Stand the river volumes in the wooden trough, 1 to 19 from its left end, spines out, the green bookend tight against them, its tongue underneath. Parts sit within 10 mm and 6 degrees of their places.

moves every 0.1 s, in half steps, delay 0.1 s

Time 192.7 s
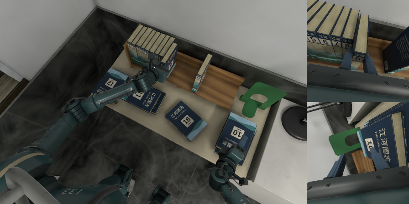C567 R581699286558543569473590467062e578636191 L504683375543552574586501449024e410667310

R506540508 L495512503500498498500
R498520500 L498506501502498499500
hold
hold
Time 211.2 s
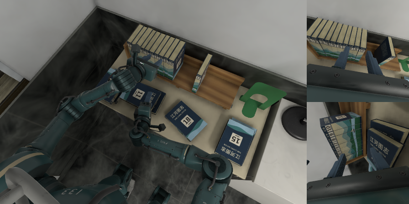C567 R482692336515540590493591460062e540647253 L494653361543553573587500450042e408664313

R405504550498484501500e426502533
R438502532500490500500
R477502511
R500500500500498500500
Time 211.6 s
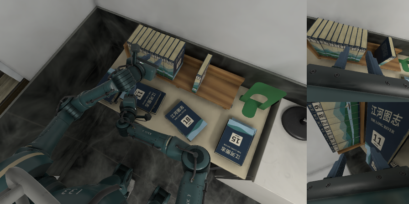C567 R466693345507542591497591458062e525648260 L494652361543553574587500450042e407664313

hold
hold
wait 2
L500502500
R501502502 L500504500
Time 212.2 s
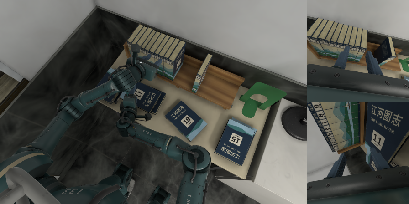C567 R466693344506542591497591458062e526648260 L494653361543553574587500450042e407664313

hold
R500502500
hold
hold
R508528517500502500500
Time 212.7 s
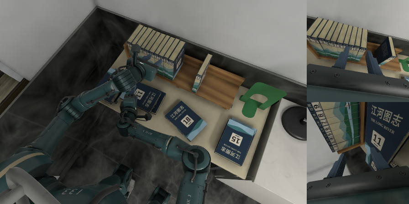C567 R466693345506542591497591458062e526648260 L494653361543553574587500450042e407664313

R517554529500504500500
R514558524
R504540509
R500520500 L500500500
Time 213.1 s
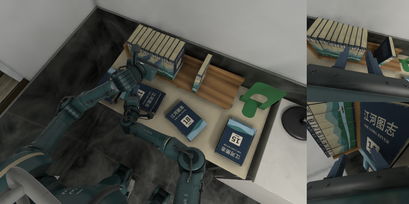C567 R469703349508542590496591458062e522652259 L494653361543553574587500450042e407664313

hold
hold
hold
R487506476
R476504457e505502497
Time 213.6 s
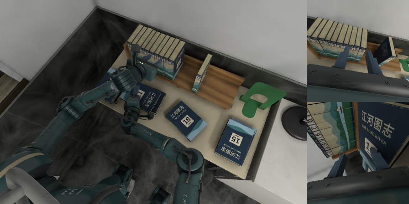C567 R468703349508541591496591459061e522654259 L494653361543553574587500450042e407664313

R479490462
R493474480
R503472462
R506486427
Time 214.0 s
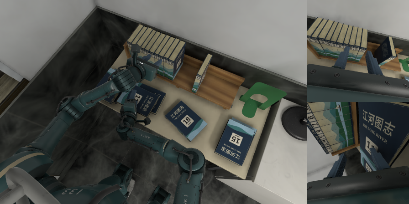C567 R465701342508542591496591458062e523653259 L494653361543553574587500450042e407664313

R505496406e540506481
R504496410e533504484
R504498443
R502500478
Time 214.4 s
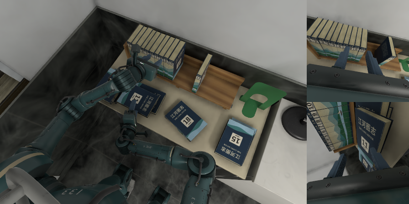C567 R466699326507542591496591458062e531653256 L494653361543553574587500450042e407664313

hold
hold
hold
R500518498511500499500
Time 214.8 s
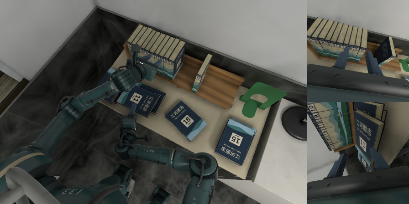C567 R466699323508542590496591458062e532654255 L494653361543553574587500450042e407664313

R501536494523500498500
R501546490530500497500
R501544490532500496500
R501544490532500498500
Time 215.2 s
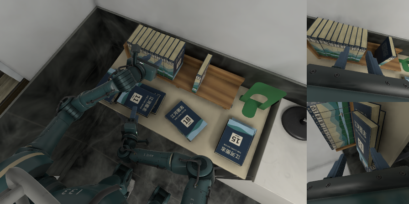C567 R467706322508527596498596473062e528662252 L494653361543553574587500450042e407664313

R500540492530498497500
R502524509517498498500
R503510530506500500500e484500506
R504502542e484490513
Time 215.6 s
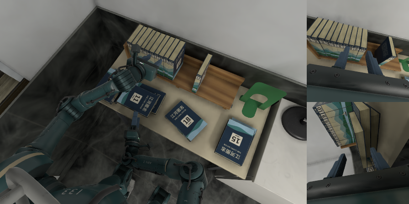C567 R467712322508511599499599489062e524667250 L494653361543553574587500450042e407664313

R502502542
R504502540
R503502538
R502500525
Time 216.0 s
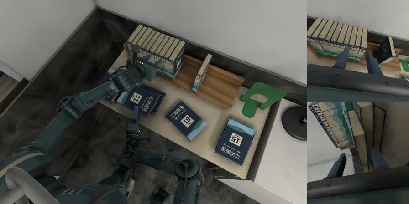C567 R468713331508510599499599490062e521666252 L494653361543553574587500450042e407664313

hold
hold
R500500498500500500460
R502500500500500500460
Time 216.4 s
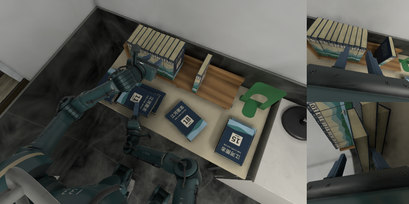C567 R468713333508511599499599490062e520666252 L494653361543553574587500450042e407664313

R500500500500500500460
R500500500500500500460
R500498500500500500460
R500498500500500500467
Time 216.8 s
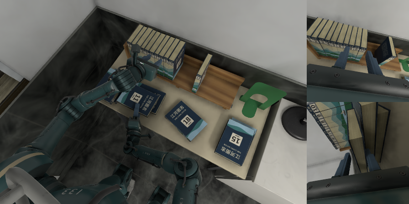C567 R468713333508511599499599489028e521666252 L494653361543553574587500450042e407664313

hold
hold
hold
hold
hold
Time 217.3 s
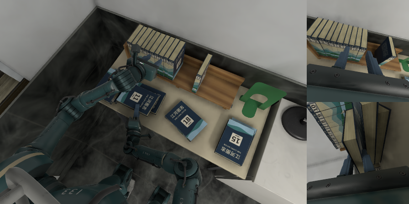C567 R468713333508510599499599490022e521666252 L494653361543553574587500450042e407664313

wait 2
R501498502
R504476507
R510454517500500498500
R526446544512498495500e515468516
R542454562523496489500e504474516
